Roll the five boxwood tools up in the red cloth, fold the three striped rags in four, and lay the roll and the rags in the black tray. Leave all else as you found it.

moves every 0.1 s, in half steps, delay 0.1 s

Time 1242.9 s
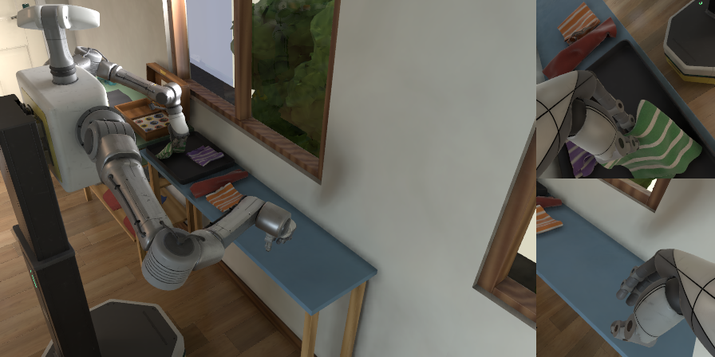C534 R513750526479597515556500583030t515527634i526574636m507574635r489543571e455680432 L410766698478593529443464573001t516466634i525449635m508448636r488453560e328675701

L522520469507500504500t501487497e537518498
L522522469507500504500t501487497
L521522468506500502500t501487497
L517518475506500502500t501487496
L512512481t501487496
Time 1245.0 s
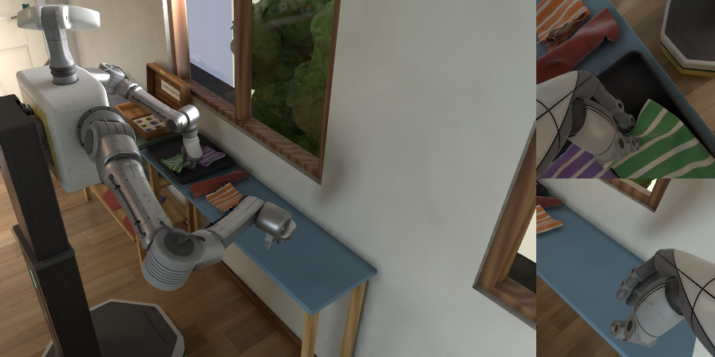C534 R513750526479597515556500583030t515527634i526574636m507574635r489543571e455680432 L423779680469586540447449567001t516466634i525449635m508448635r488453560e348690697

Lt501487497
Lt501487496
Lt501487496
Lt501487496
Lt501491497i500499500m499500498r501501502
Lt500499499i501487502m500488500r501503507
Lt499505500i501480501m500480501r500501508
Lt499508501i500481500m499482500r500503508
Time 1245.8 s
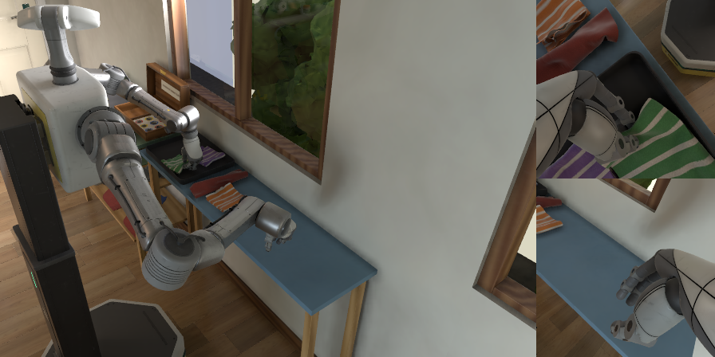C534 R513750526479597515556500583030t515527634i526574636m507574635r489543571e455680432 L423779680469586541447449567006t516464633i526442636m508441635r489455565e349690696

Lr500501505
L499498499i500492500m499493500
Li500494501m500495501
Li500494501m500496501
L497502500
Lt500499500
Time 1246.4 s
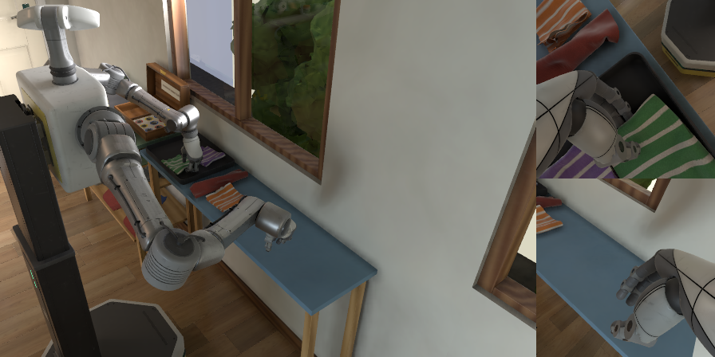C534 R513750526479597515556500583030t515527634i526574636m507574635r489543571e455680432 L424779680469586541447449567028t515472635i525429635m506428635r489457571e349690696

L499502499i501494501
L499500499m500497502
L499498499
L500498497m501497501
L500496497m501497501
L501494496i501496501
L501490496m500499500
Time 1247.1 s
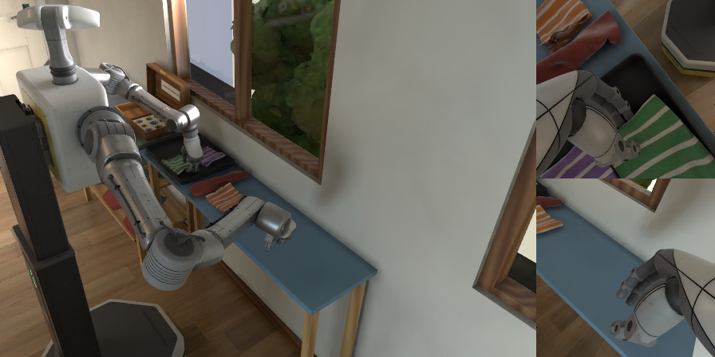C534 R513750526479597515556500583030t515527634i526574636m507574635r489543571e455680432 L424778679469586541447449567029t515471635i526425635m507425636r489457571e349690697

L502486494497500500500i500499501m500502499
L502482494496500499500i500503500m500503499
L504478493496500496500i499504499
L505474491494500495500i499504499
L508472488493500493500
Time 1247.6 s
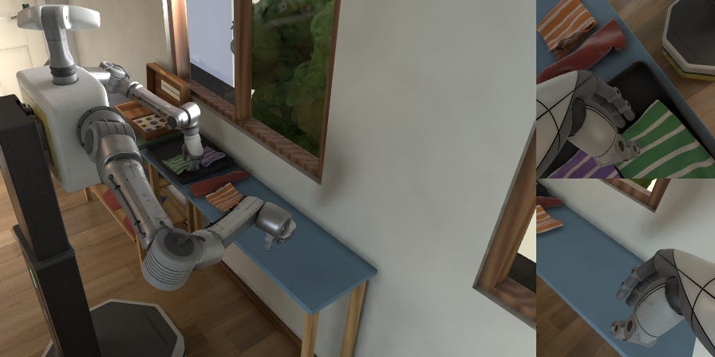C534 R513750526479597515556500583030t515527634i526574636m507574635r489543571e455680432 L425774678470587539446451569029t515471635i526425636m507427635r489457571e349688697

L517468481491500492500i500501500
L525464472488500492500
L536460460485498490500
L545458452484498488500
L549458447484498488500
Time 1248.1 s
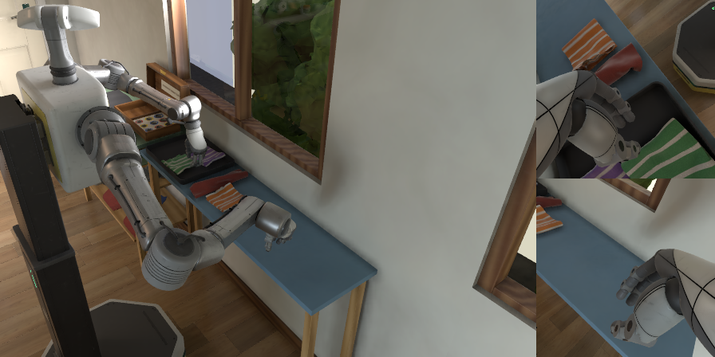C534 R513750526479597515556500583030t515527634i526574636m507574635r489543571e455680432 L431766671476592530443461572028t515471635i525427635m507427635r489457571e350686698

L545462452487498488500
L534472461490498491500
L523480475491500492500
L512488487
L501496496
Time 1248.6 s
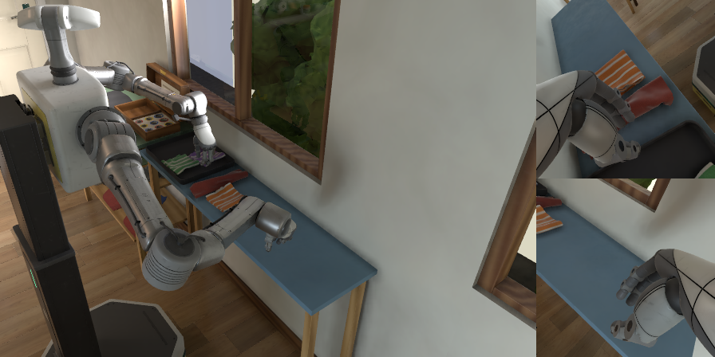C534 R513750526479597515556500583030t515527634i526574636m507574635r489543571e455680432 L443758660484597520439475575028t515471635i525427635m507427635r489457571e355687697

hold
hold
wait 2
L505500491499500499500t500503500i500497500m500497500
L513502482497498497500t499505500i500496500m500496500
L526504467496498496500i500496500
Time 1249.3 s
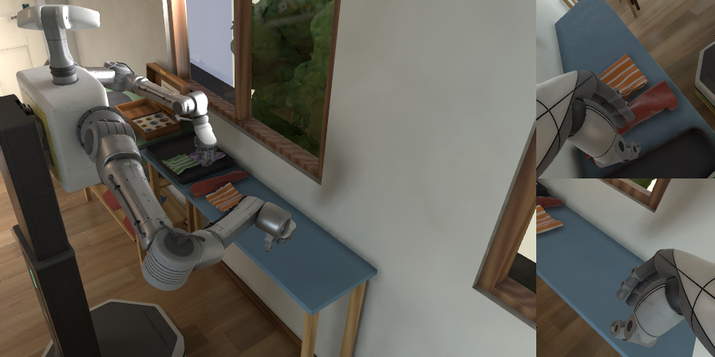C534 R513750526479597515556500583030t515527634i526574636m507574635r489543571e455680432 L444758658485597518439477576030t515473635i525426635m507426635r489457571e356687696

L535506454494498495500
L547510440493498493500
L553512434491498492500e549528472
L557514430490498491500
L558514428490498491500
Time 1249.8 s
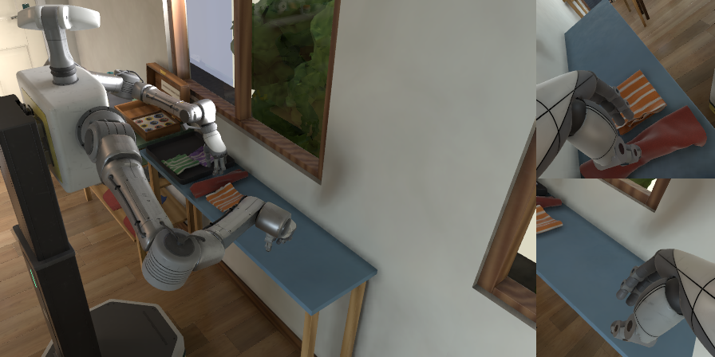C534 R513750526479597515556500583030t515527634i526574636m507574635r489543571e455680432 L457761644490599512436485576037t514476635i526423635m507423635r489457571e365694691

L554516430490496491500
L550516435491496489500
L542518444492498491500
L534518455495498493500
L526522467496498496500
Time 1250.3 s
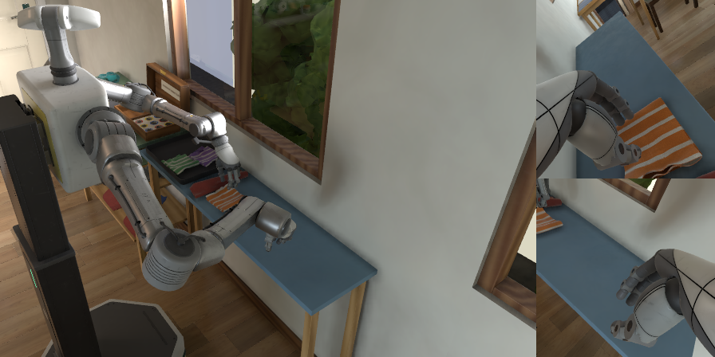C534 R513750526479597515556500583030t515527634i526574636m507574635r489543571e455680432 L471765627496600504434495575037t514476635i526423635m507423635r489457571e377702681

L521526473496498496500
L514532478
L513534479498500496500
L509532487
L505530491
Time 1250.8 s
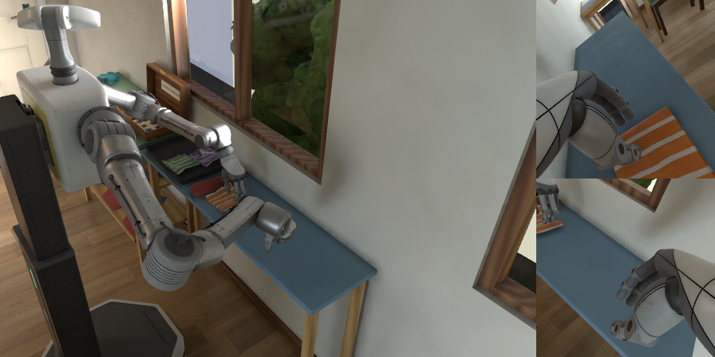C534 R513750526479597515556500583030t515527634i526574636m507574635r489543571e455680432 L477773620499600501433499574037t514476635i526423635m507423635r489457571e382708674

L501526496
L499524499
L497520500
L497520500
L497514500
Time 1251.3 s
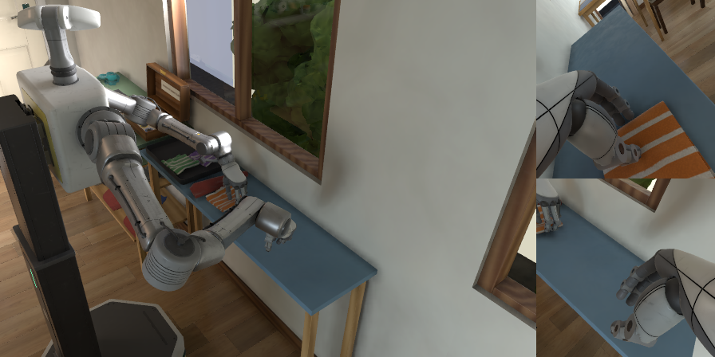C534 R513750526479597515556500583030t515527634i526574636m507574635r489543571e455680432 L477780620499600501433499574037t514476635i526423635m507423635r489457571e382711671

L497508500
L497508500
Lt500499499
L496506502
hold
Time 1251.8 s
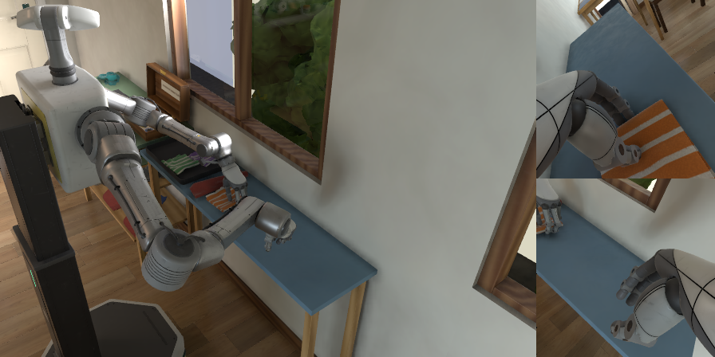C534 R513750526479597515556500583030t515527634i526574636m507574635r489543571e455680432 L477781620499600501433498574037t514477634i526423635m507423635r489457571e383712670

Lt500498500i500502500m499502500
Lt501496501i500505500m499505500
Lm500505500
Li500505500m500505500
Lt501494500i500505500m500505500
Lt501494500i500505500m500505500
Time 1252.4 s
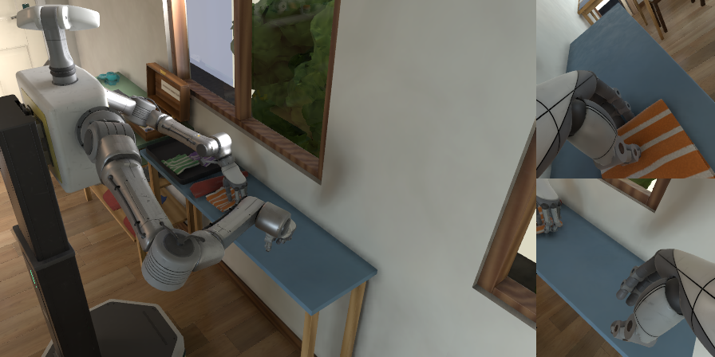C534 R513750526479597515556500583030t515527634i526574636m507574635r489543571e455680432 L477781620499600502433498574031t514475635i526428635m507428635r489457571e383712670

Lt500498500i500505500m500505500
Li500505500m500505500
Li500505500m500505500
Li500506500m500506500
Li500506500m500506500
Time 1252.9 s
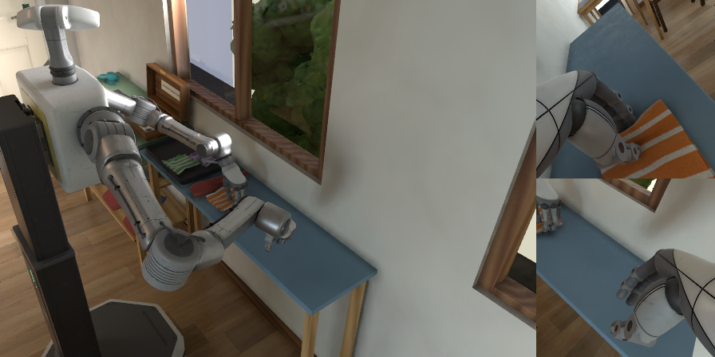C534 R513750526479597515556500583030t515527634i526574636m507574635r489543571e455680432 L477781620499600502433498574022t514475635i526436636m507436636r489457571e383712670

Li500506500m500506500
Li500506499m500506499
Li500506499m500506499
Li500506499m500506499
hold
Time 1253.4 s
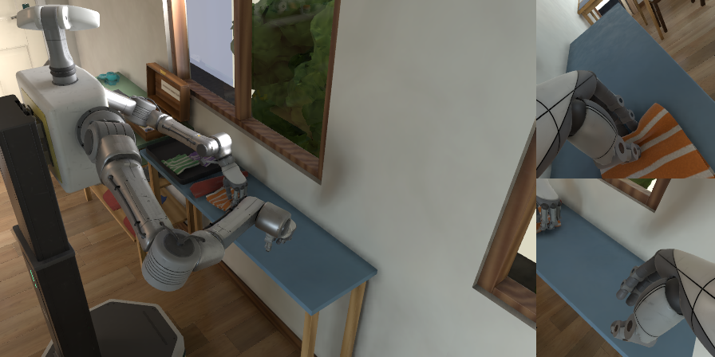C534 R513750526479597515556500583030t515527634i526574636m507574635r489543571e455680432 L477781620499600502433498574014t514475635i526445635m507445635r489457571e383712670

Lt501490499i499501500m500501499
Lt502485497i499502499m499503498r500500498
Lt502481496i498504498m499505497r500500497
Lt502483496r500500497
Lt501487497r500500497
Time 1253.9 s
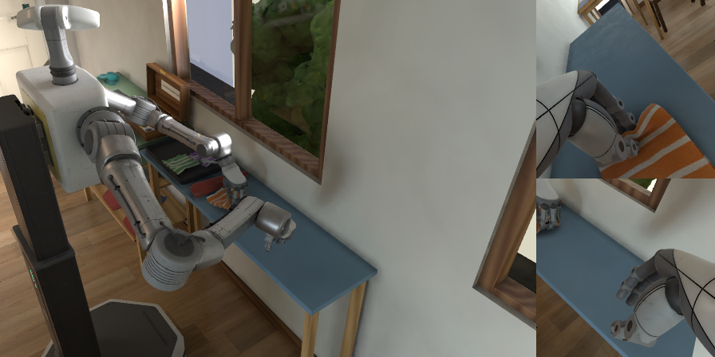C534 R513750526479597515556500583030t515527634i526574636m507574635r489543571e455680432 L477781620499600502433498574004t515468634i525449634m506447635r489456569e383712670

Lt501488497r500500497
L493506502t501488497r500500497
Lt501488497m500506497r500499497
L492506503t501488497r500499497
L492506503t501488497r500499497
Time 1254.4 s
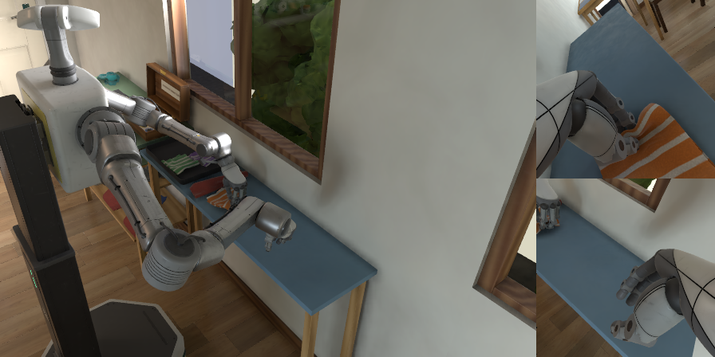C534 R513750526479597515556500583030t515527634i526574636m507574635r489543571e455680432 L477782620499600501433499574003t516467634i525448635m507447635r489456565e382712670

L490506505t501488497r500499497
Lt501489497
L492506506t501489497i499505498r500499499
Lt501489497r500499499
Lt501489497
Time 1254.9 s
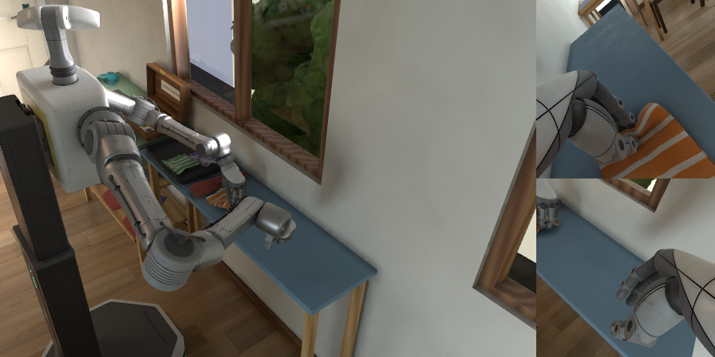C534 R513750526479597515556500583030t515527634i526574636m507574635r489543571e455680432 L477782621499600501433499575002t516466634i525448635m507447635r489455561e382712671

Lt501489497
Lt501489497
Lt501489497
Lt501489497
Lt501489497
Lt501489497
Lt501489497
Lt501489497
L495504503t501489497
L493498505t501489497
L493488505501500501500t501489497
L493474505504500504500t501489497
L493464505506500505500t501489497
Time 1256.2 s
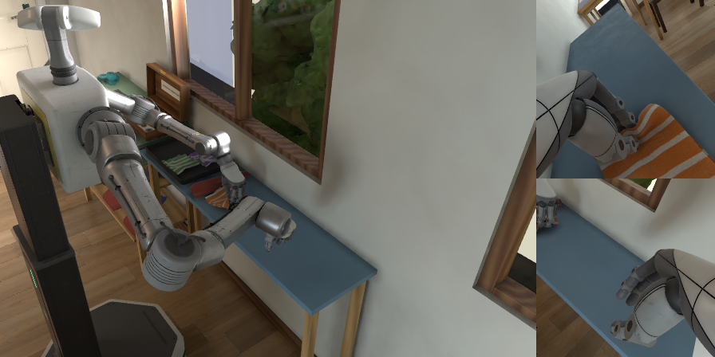C534 R513750526479597515556500583030t515527634i526574636m507574635r489543571e455680432 L476780621498600502433498574002t516466634i525448635m507447635r489454560e381712672

L493462505506500505500t501489498
L493460505506500505500t501489498
L493458507507500507500t501489497
L491458510507500507500t501489497i498505498m499507497
L488458511507500507500t501489497
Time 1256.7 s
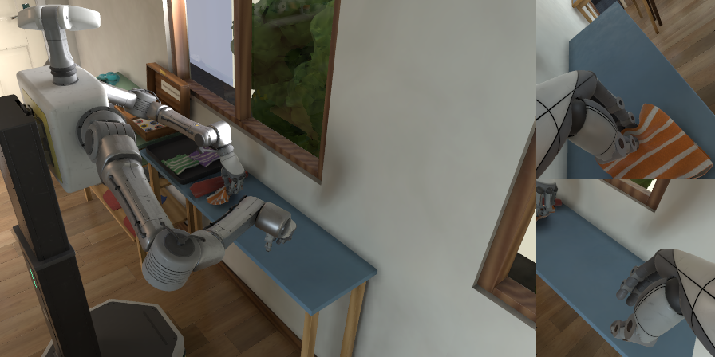C534 R513750526479597515556500583030t515527634i526574636m507574635r489543571e455680432 L474770623493599508434489574001t516465634i525448635m507447635r489454560e383706675

L487458512507500507500t501489497
L484452515507500507500t501488497m498507497
L481448518507500507500t501488497
L477446523507502507500t501488497
L477448525506502508500t501488496i499506498e503454524
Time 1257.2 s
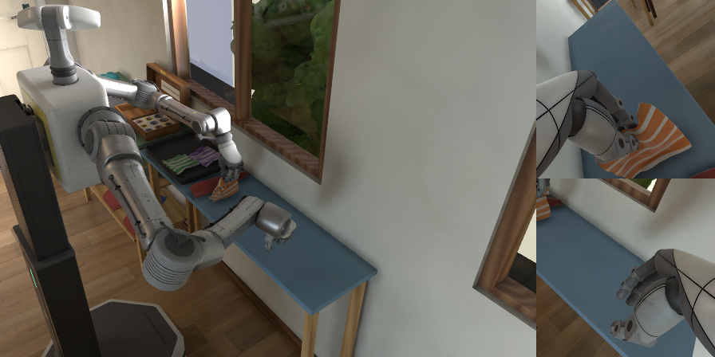C534 R513750526479597515556500583030t515527634i526574636m507574635r489543571e455680432 L470758627488598515434481573001t516465634i525448635m506448636r489454560e384698680

L479456521505502507500t501488496
L484468515t501488497
L492484506t501488497
L497494503501500501500t501488497
Lt501488497
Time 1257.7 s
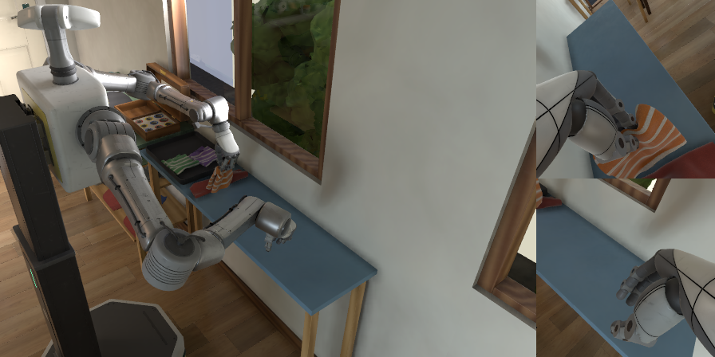C534 R513750526479597515556500583030t515527634i526574636m507574635r489543571e455680432 L467750631485597518436476573000t516465634i526449635m506448636r489454560e383691685

L497498500t501488497
Lt501488497
Lt501488497
Lt501488496
Lt501488496
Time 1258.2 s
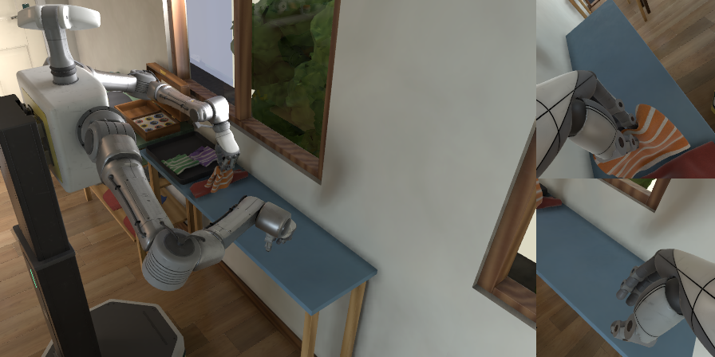C534 R513750526479597515556500583030t515527634i526574636m507574635r489543571e455680432 L467750632484597518436476573000t516464634i526449635m506448636r489454560e383690684

Lt501488496
Lt501488497
Lt501488497
Lt501488497
Lt501488496
Lt501488496
Lt501488496
Lt501488497
Lt501488497
L495494506t501488497
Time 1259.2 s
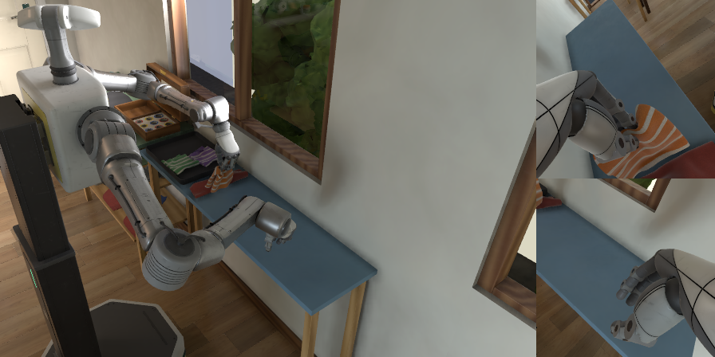C534 R513750526479597515556500583030t515527634i526574636m507574635r489543571e455680432 L467750632484597518436476573000t516464634i526449635m506448636r489454560e383690684

L490484515t501488496
L480472528501502501500t501488496
L471460541t501488496
L468458552501502501500t501488497
L465464557t501488497
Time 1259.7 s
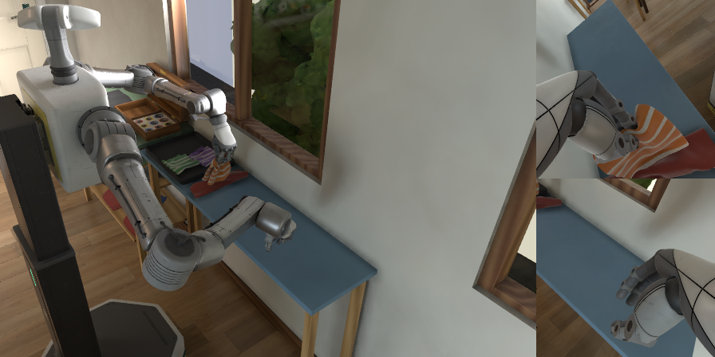C534 R513750526479597515556500583030t515527634i526574636m507574635r489543571e455680432 L463744638484597519437475573000t516464634i526449635m506448636r489454560e380687688

L465476557501502501500t501488497
L464488556t501488496
L462494555500502500500t501488496
L460494558t501488496
L458496562499502501500t501488497
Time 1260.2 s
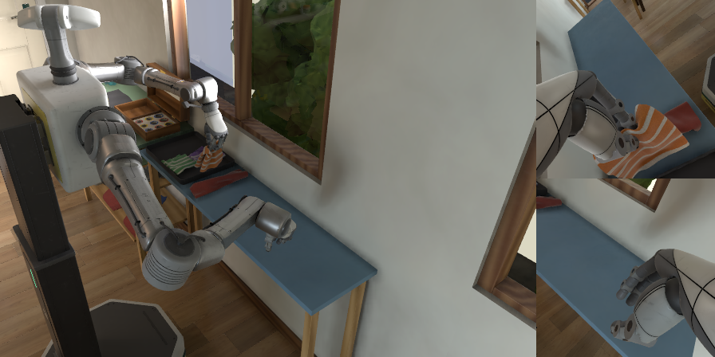C534 R513750526479597515556500583030t515527634i526574636m507574635r489543571e455680432 L454740653484597520438475574000t516464634i526449635m506448636r489454560e368681695

L457496564t501488497
L456496565500502500500t501488497
L456498565t501488496
L454498567501502501500t501488496
L454496567t501488496
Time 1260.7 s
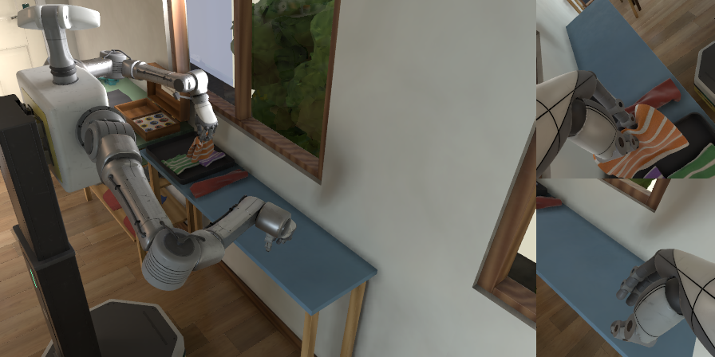C534 R513750526479597515556500583030t515527634i526574636m507574635r489543571e455680432 L443739670484597520439475575000t516464634i526449635m506448636r489454560e354677700

L454498567t501488497
L453498565500502500500t501488497
L454498564t501488497e458476508
L454498564t501488496
L457498564t501488496
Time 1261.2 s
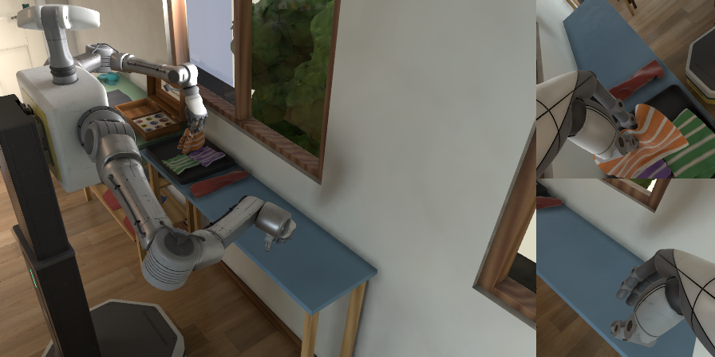C534 R513750526479597515556500583030t515527634i526574636m507574635r489543571e455680432 L431739687485597520440474576000t516464634i526449635m506448636r489454560e341672703

L457500564t501488496
L457502564t501488497
L456502562t501488497
L453502565t501488497
L456506565t501488496
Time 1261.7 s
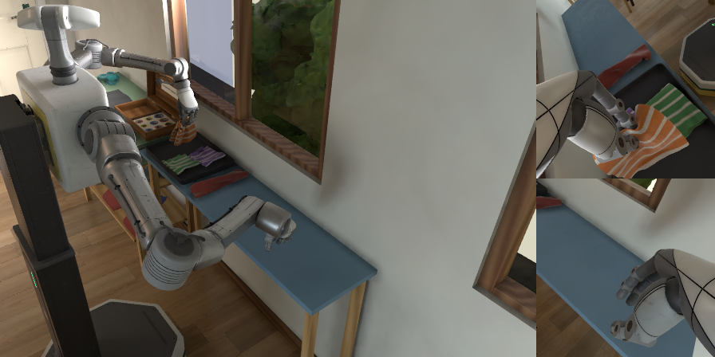C534 R513750526479597515556500583030t515527634i526574636m507574635r489543571e455680432 L420739703484597520440475576000t516464634i526449635m506448636r489454560e331668703

L457508564t501488496
L458508562t501488496
L460506558501500501500t501488497
L462508552t501488497
L466510545t501488497
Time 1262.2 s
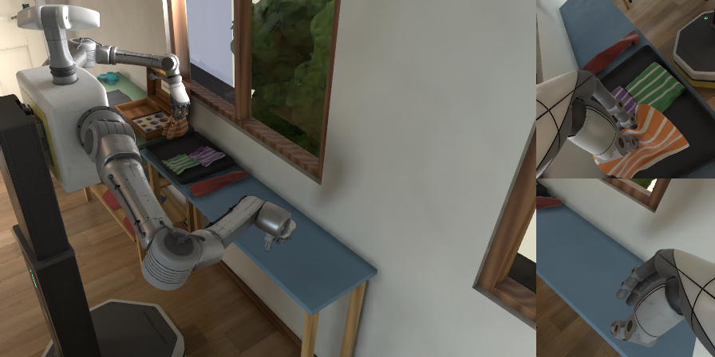C534 R513750526479597515556500583030t515527634i526574636m507574635r489543571e455680432 L409742720484597520440474576000t516464634i526449635m506448636r489454560e325667703

L471510539t501488496e497494500
L474510533t501488496e501496501
L478510528t501488496
L480512522t501488497
L481514521t501488497
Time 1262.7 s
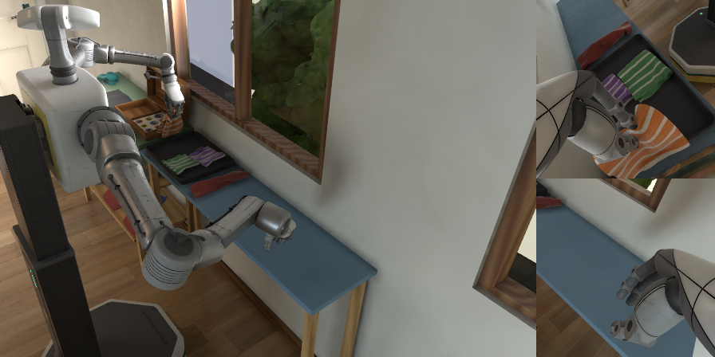C534 R513750526479597515556500583030t515527634i526574636m507574635r489543571e455680432 L402745729484597520440474576000t516464634i526449635m506448636r489454560e323666702

L483518519t501488497
L483518517t501488496
L487518512t501488496
L491518508t501488496
L496520502t501488497
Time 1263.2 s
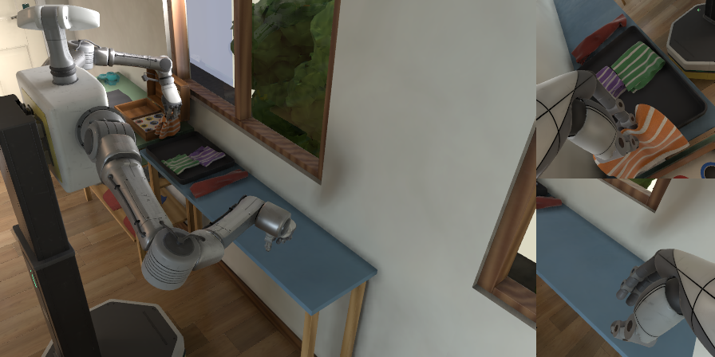C534 R513750526479597515556500583030t515527634i526574636m507574635r489543571e455680432 L398750734484597520440474576000t516464634i526449635m506448636r489454560e323668702

L501520496t501488497
L506520490504500501500t501488497
L509520487506500502500t501488496
L510520482504500504500t501488496
L512520481504500504500t501488496
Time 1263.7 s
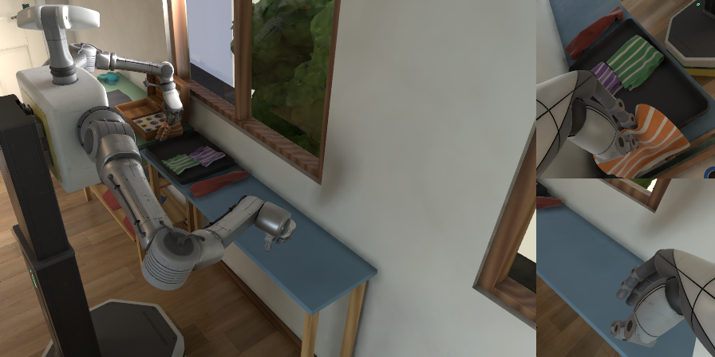C534 R513750526479597515556500583030t515527634i526574636m507574635r489543571e455680432 L400756732482596523441471575000t516464634i526449635m506448636r489454560e324672702

L512522481t501488497
L512520481504500501500t501488497
L512518481506500502500t501488497
L513518479506500502500t501488496
L513518479504500504500t501488496
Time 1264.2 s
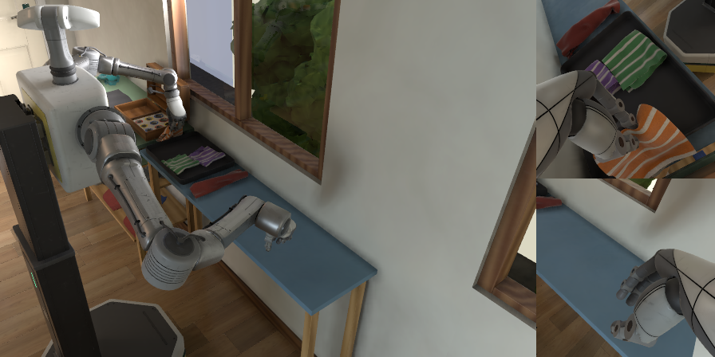C534 R513750526479597515556500583030t515527634i526574636m507574635r489543571e455680432 L403761728480594526442467574000t516464634i526449635m506448636r489454560e327675701

L513518479504500504500t501488496
L513518479504500504500t501488497
L514518478506500502500t501488497
L514518478506500502500t501488497
L514520478506500502500t501488496
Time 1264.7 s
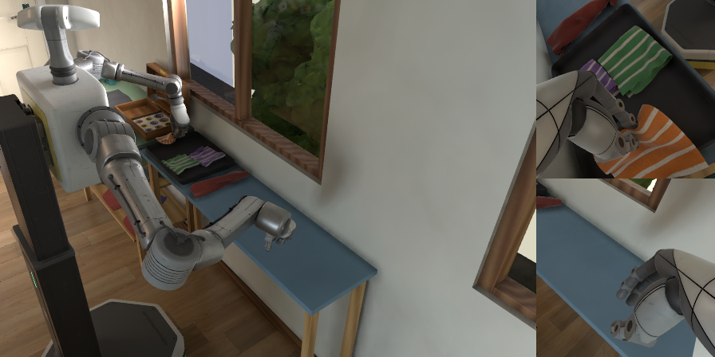C534 R513750526479597515556500583030t515527634i526574636m507574635r489543571e455680432 L407766722476592531443461572000t516464634i526449635m506448636r489454560e330678701

L514522478506500505500t501488496
L514524478506500505500t501488496
L512520481506500502500t501488497
L508516485504502501500t501488497
L502508491503502503500t501488497
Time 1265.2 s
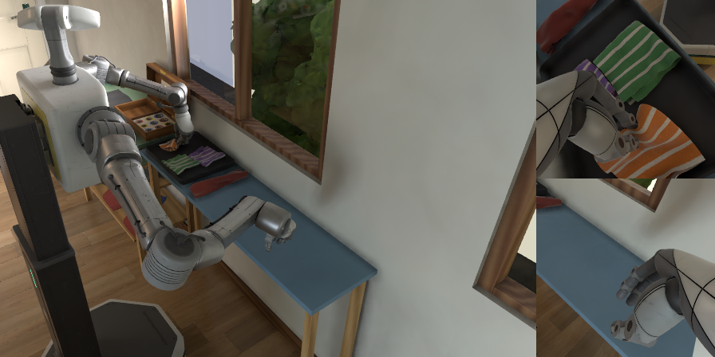C534 R513750526479597515556500583030t515527634i526574636m507574635r489543571e455680432 L411772718473590535444456570000t516464634i526449635m506448636r489454560e335683700

L501502496501500501500t501488496
Lt501488496
Lt501488496
Lt501488497
Lt501488497
L501504496501500501500t501488497
L505510491503500503500t501488496
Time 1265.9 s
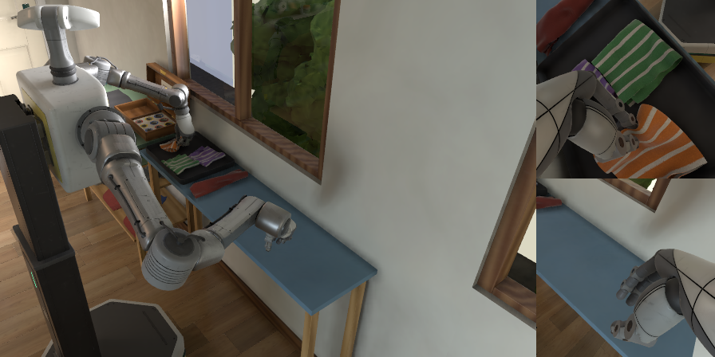C534 R513750526479597515556500583030t515527634i526574636m507574635r489543571e455680432 L412773717472589536445455570000t516464634i526449635m506448636r489454560e336684700

L509514487504500504500t501488496e525506498
L513516485507500504500t501488496
L515514484507500504500t501488497
L512512484t501488497
L508508488501500501500t501488497
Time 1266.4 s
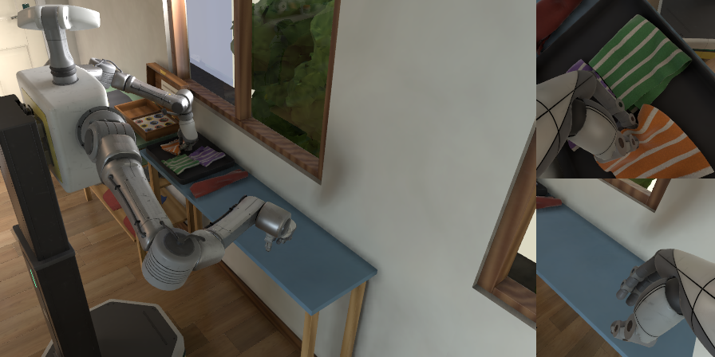C534 R513750526479597515556500583030t515527634i526574636m507574635r489543571e455680432 L415777714469586540447449568000t516464634i526449635m506448636r489454560e340686699

L506506490t501488496
L502504494t501488496
Lt501488496
Lt501488497
Lt501488497
Lt501488497
Lt501491497i499501499m500502497r500500502
L499496499t500499499i501490501m501491499r500501506
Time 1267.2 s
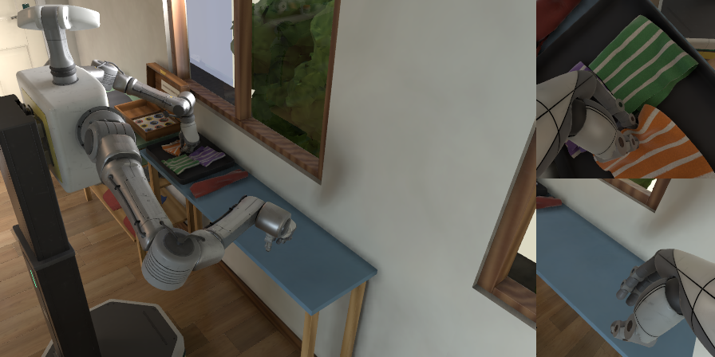C534 R513750526479597515556500583030t515527634i526574636m507574635r489543571e455680432 L416778712468586540447449568000t516464634i526449635m506448636r489454560e342687698

L499494499t499506500i501482501m501480501r500502509
L499494499t499509501i500481501m500482500r500501506
L499492499i499487500m500488500r500501505
L499492499r500501503
L499490499499500499500t500501500m500499500
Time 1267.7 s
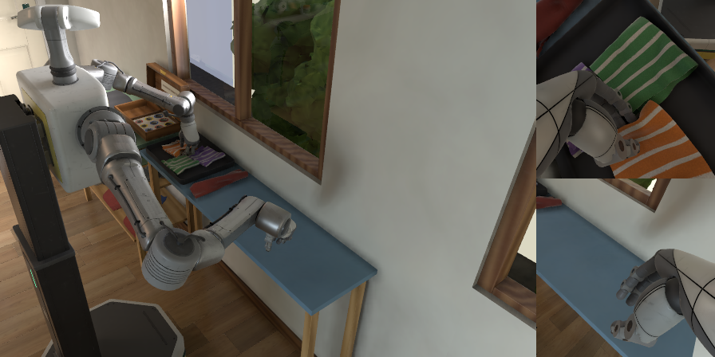C534 R513750526479597515556500583030t515527634i526574636m507574635r489543571e455680432 L416777712468586540447449568026t515471635i526428636m507428635r489456569e342687698

L499490499
L500486497497500497500
L501484496497500497500
L501480496497500497500
L502476494496500496500
